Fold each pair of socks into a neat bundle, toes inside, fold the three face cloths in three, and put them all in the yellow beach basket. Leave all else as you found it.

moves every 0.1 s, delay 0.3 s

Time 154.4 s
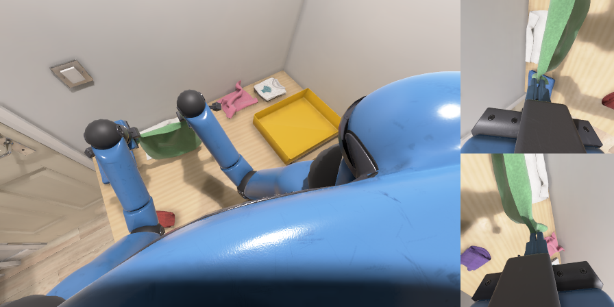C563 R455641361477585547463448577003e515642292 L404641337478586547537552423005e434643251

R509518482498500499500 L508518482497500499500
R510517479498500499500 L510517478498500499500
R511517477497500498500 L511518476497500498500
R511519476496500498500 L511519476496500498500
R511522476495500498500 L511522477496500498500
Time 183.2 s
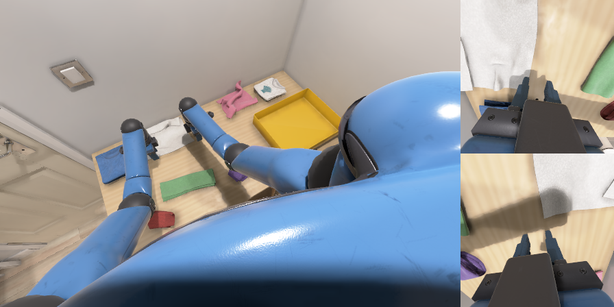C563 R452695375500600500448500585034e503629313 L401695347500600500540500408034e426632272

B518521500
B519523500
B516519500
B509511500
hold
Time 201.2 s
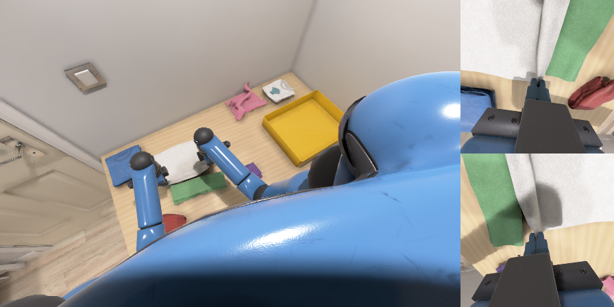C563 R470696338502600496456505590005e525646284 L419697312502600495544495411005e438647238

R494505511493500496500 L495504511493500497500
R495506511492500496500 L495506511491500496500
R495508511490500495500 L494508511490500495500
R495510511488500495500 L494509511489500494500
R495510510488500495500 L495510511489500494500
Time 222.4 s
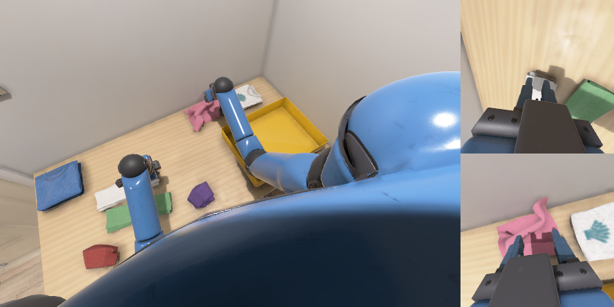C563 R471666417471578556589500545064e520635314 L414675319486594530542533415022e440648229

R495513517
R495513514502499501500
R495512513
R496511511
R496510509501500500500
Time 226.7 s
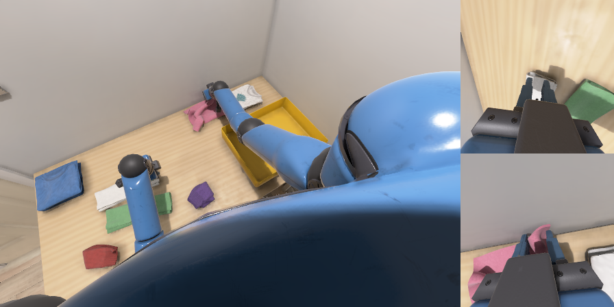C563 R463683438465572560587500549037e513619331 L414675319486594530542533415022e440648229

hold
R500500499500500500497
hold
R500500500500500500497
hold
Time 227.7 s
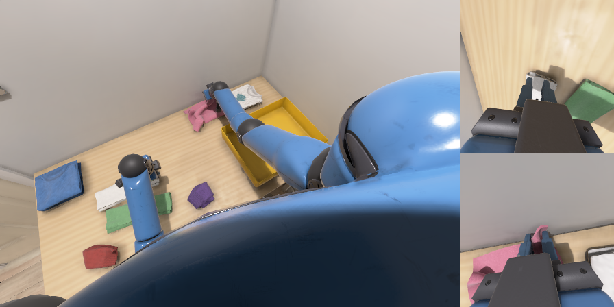C563 R463683438465572560587500549019e513620331 L414675319486594530542533415022e440648229

hold
R500500499500500500497
hold
R500500500500500500497
hold
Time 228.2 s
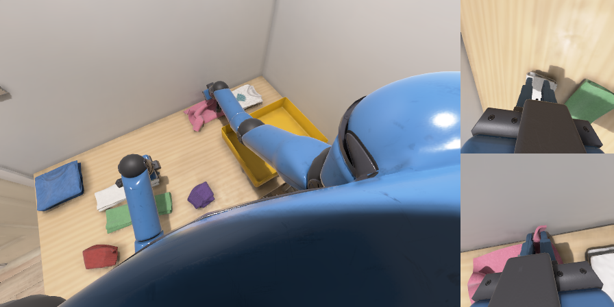C563 R463683438465572560587500549013e513619331 L414675319486594530542533415022e440648229

R500499500500500500497
hold
hold
hold
hold
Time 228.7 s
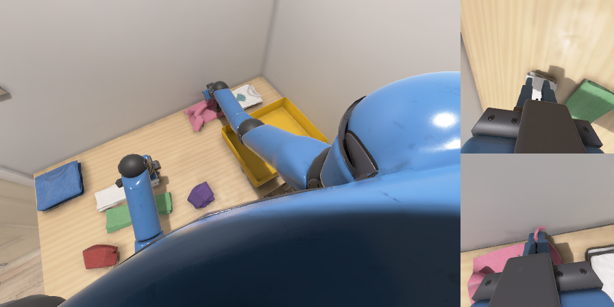C563 R463683438465572560587500549007e513619331 L414675319486594530542533415022e440648229

R501494496499503500500
R503487491498506501500
R504481486498508502500
R504477483497509503500
R503476482497510504500
R503477482497511504500
R502480483496511505500
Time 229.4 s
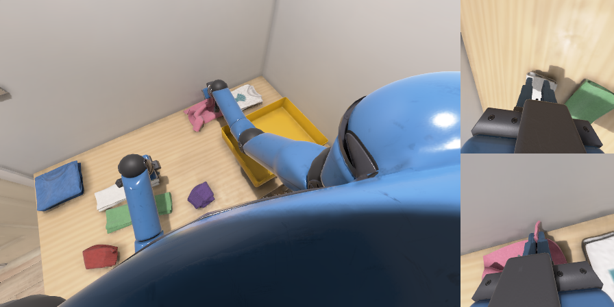C563 R465675432470573561592504539007e515627323 L414675319486594530542533415022e440648229

R501481484496511505500
R500481483495512506500
R498480482495513507500
R498481481495513507500
R497481481495513507500
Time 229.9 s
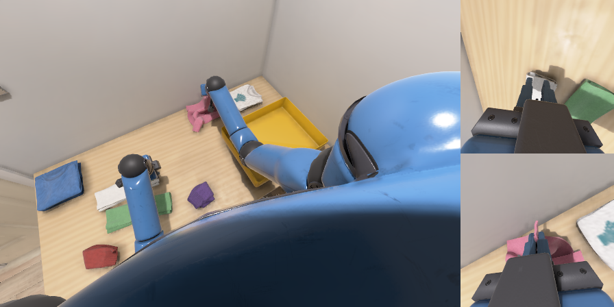C563 R466663421477576561597517515007e516632316 L414675319486594530542533415022e440648229

R496482481495514507500
R496483481495514507500
R496483481496513508500
R495484481496513508500
R495487481496513508500
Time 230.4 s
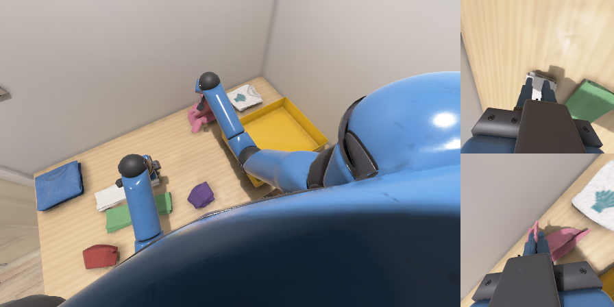C563 R464653411482578560594531488007e514634312 L414675319486594530542533415022e440648229

R496488481497512508500
R496490480497511509500
R496490479497512509500
R495490478497512510500
R494491477497512511500
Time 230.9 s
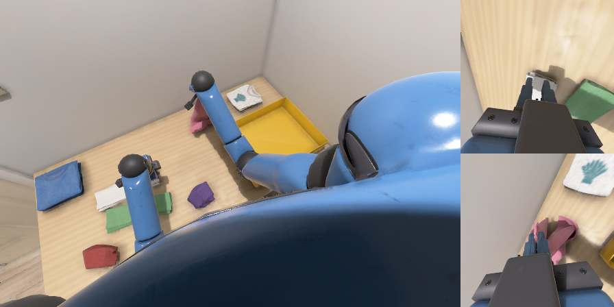C563 R462646400483579559583544465007e513636308 L414675319486594530542533415022e440648229

R494492476496512511500
R493491476496511511500
R493492476496511511500
R494493477496511511500
R494493478496510511500
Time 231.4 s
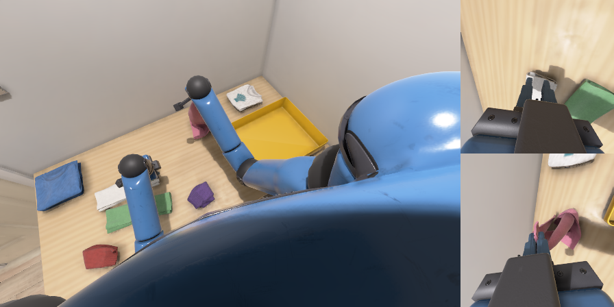C563 R459641387480579558562556445007e513638302 L414675319486594530542533415022e440648229

R494494480496509510500
R495495483497507508500
R495496485497506507500
R496497488497505506500
R498498492498504504500
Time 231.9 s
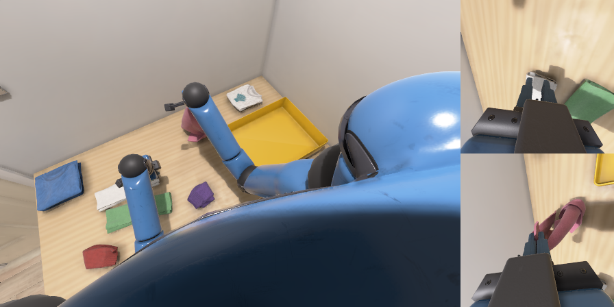C563 R456638376475579556542561433007e513640297 L414675319486594530542533415022e440648229

R499499496
hold
hold
hold
R500498500 L500498500
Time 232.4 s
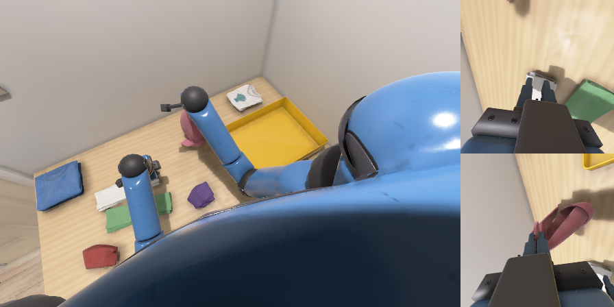C563 R454637373474579555534561429007e514641296 L414675319486594530542533415022e440648229

R500494500e500495500 L500494500e500495500
R500488500e501488500 L500488500e500488500
R500482500e501482500 L500482499e500482500
R501477500e500479501 L500477499e500480501
R501474500e498478502 L500474500e500479502
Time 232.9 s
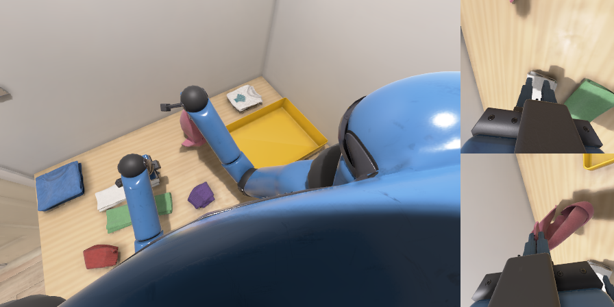C563 R454637373474579555534561429007e514641296 L414674319486594530542533415022e440648229

R500475499e499479502 L500475500e500479502
R500478499e500480500 L501479500e500480500
R500480500e500480500 L500480500e500480500
R500480500e500480500 L500480499e500480500
R500481500e501481499 L500481499e500480499
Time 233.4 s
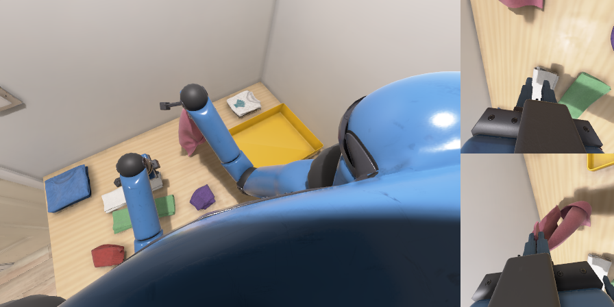C563 R455635373474579555534561429007e513641296 L414673319486594530542533415022e440649229

R500480500e501480500 L500480500e500480500
R500480500e501480500 L500480500e500480500
R500480500e501480500 L500480500e500480500
R500480499e501480500 L500480500e500480500
R501480499e501480499 L500480500e500480500
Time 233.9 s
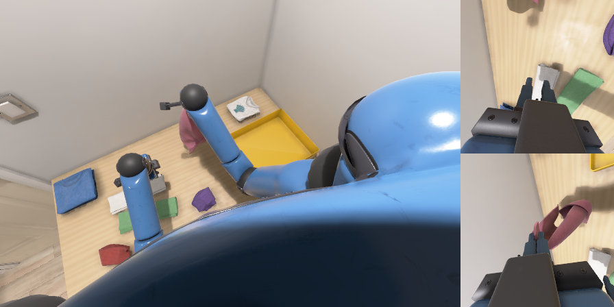C563 R454635373474579556534561429007e513641297 L414673319486594530542533415022e440649229

R501481500e502481499 L501482500e500480499
R500486500e503482497 L501486499e501480497
R500492500e503488497 L500492499e501487498
hold
hold
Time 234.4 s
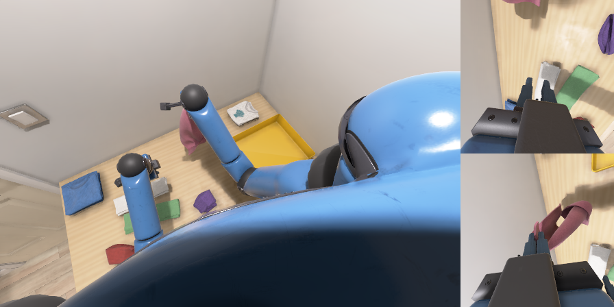C563 R455637373474579555534561429007e513642296 L414675318486594530542533415022e440649229

hold
L500499501
hold
hold
hold
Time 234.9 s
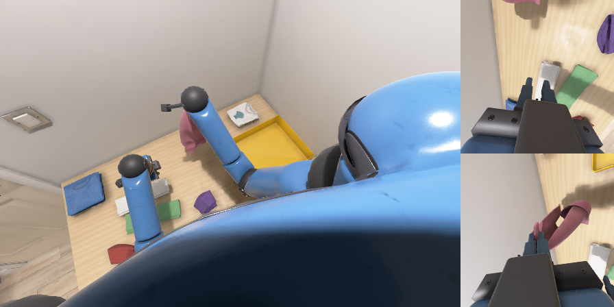C563 R455637373474579555534561429007e514641296 L414675318486594530542533415022e440648229

hold
hold
hold
hold
hold
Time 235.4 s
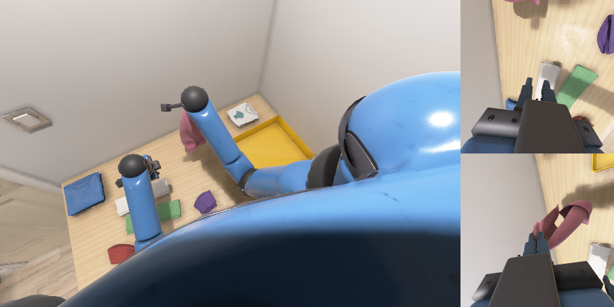C563 R455637373474579555534561429007e514641296 L414675319486594530542533415022e440648229

hold
hold
hold
hold
hold
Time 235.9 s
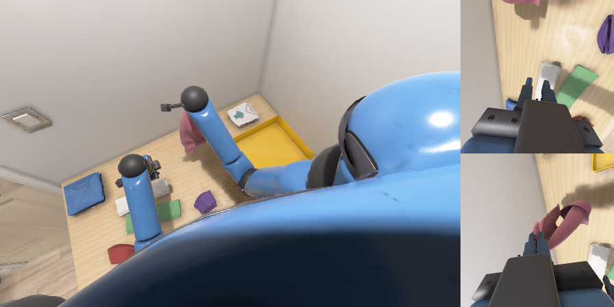C563 R455637373474579555534561429007e514641296 L414675319486594530542533415022e440648229

hold
hold
hold
hold
hold
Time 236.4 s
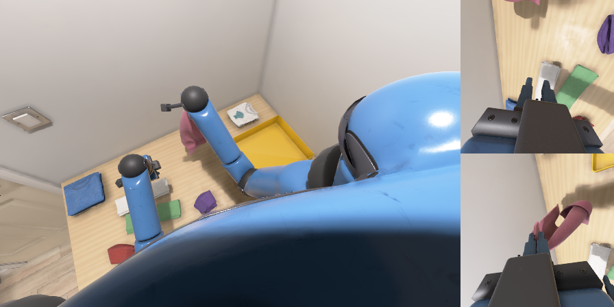C563 R455637373474579555534561429007e514641296 L414675319486594530542533415022e440648229

hold
hold
hold
hold
hold
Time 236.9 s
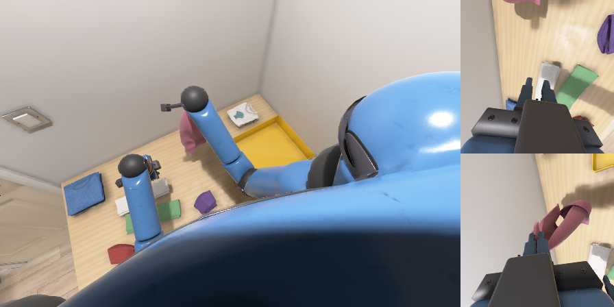C563 R455637373474579555534561429007e514641296 L414675319486594530542533415022e440648229

hold
R500500500501496498500 L500500500500500499538
R501500500502492495500 L500500501501500498500
R501500499503490493500 L501501502501501497500
R501499499504488491500 L501501501501501496500
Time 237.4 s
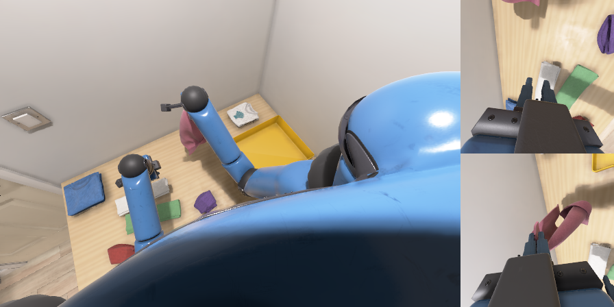C563 R455637373473579555537561430007e514641296 L414675319486594530542533415022e440648229

R501499500505485489500 L500501502501501495500
R501499500506482488500 L500501502502501494500
R502500500506481487500 L501501502502501494500
R502500500506480486500 L501502503502501494500
R502499499507478484500 L501502503502501493500
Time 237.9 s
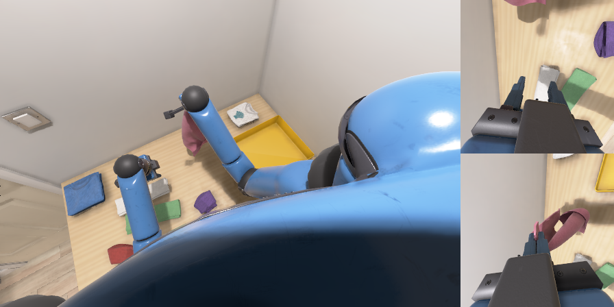C563 R455637373474579555564557449007e514641296 L414675320495594532543531415060e440648229

R502499499508476483500 L501502503502502492500
R502500499508475483500 L501501504502502492500
R502500500508475483500 L501502504502501492500
R502499500508474482500 L501502504503501492500
R502499500508473481500 L501502504503502492500
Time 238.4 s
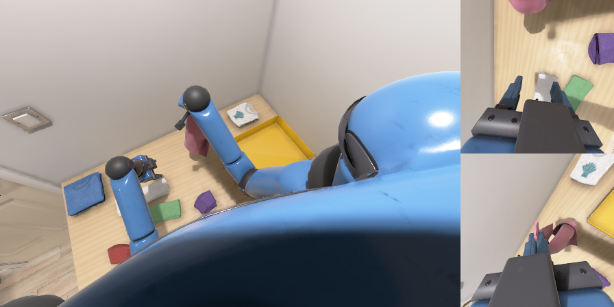C563 R456637372474579555594534495006e515641296 L415677322510593536545528415060e439648231

R503499500508473481500 L501502503502502492500
R503500500508473482500 L501502503502501492500
R502500499508474482500 L501502504503501492500
R502500499508474482500 L501501504503502492500
R502499500508474482500 L501502503502502492500
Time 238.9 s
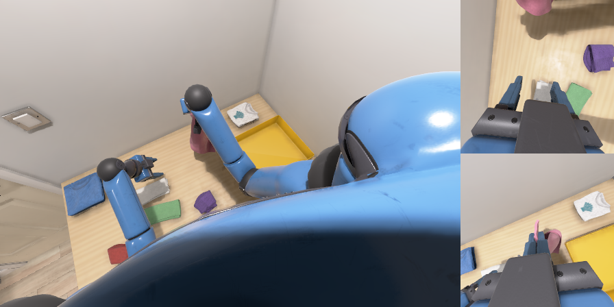C563 R458637373474580554588498547006e515641296 L415678324525588540547525415060e437647232

R503499500508475483500 L501502503502501492500
R502500500508476484500 L501502503503501493500
R502500500507477484500 L500502503503501493500
R502499500507478485500 L501501503502501493500
R502499500506480486500 L501501503502501494500
